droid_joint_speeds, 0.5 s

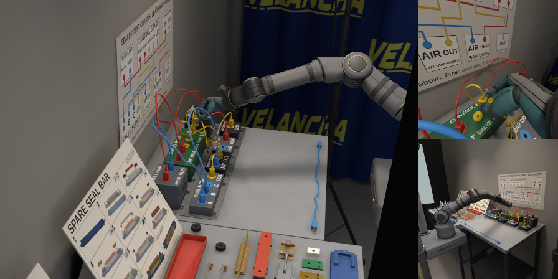R joints 35 59 55 71 -100 36 129, 738 -54 160, 61 36 -71, 50 -86 -1, 3, tips 13 28 104, 13 50 105, 5 38 53. Torso joints 574. Base. Camera 394 1685 969, 15 -88 -44, -98 -19 3

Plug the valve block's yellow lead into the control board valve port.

[-0.12, 0.23, -0.05, -0.21, -0.13, -0.05, 0.04, 1.00, 0.000, 0.000, 0.000, 0.000, 0.000, 0.000, 0.000, 0.000, 0.000, 0.001, 0.000, 0.000, 0.000]
